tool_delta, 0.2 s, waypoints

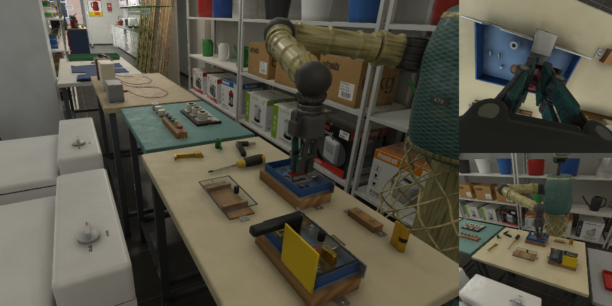R 205 366 768, 0 100 0, 44 0 -90, 13. Camera 452, 1 40 92, 100 -2 0

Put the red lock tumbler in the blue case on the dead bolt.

R500500502500500500487
